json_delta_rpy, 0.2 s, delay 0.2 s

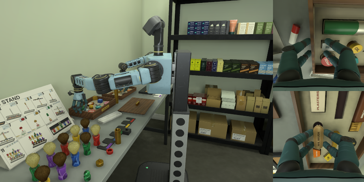R 390 -363 57, -1 0 -100, 97 -26 0, 21, tips 18 -18 131, 19 19 131, -19 18 131, -19 -18 131. L 578 132 53, 0 0 -100, -21 -98 0, 31, tips 19 22 131, 19 -25 132, -19 -25 132, -19 22 131. Base. Camera -13 1208 553, 17 -94 -30, -98 -17 -1

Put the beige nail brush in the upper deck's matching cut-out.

{"right": {"grip": 0.05}, "left": {"position": {"x": 0.3, "y": 3.6, "z": 13.0}, "grip": 0.21}}
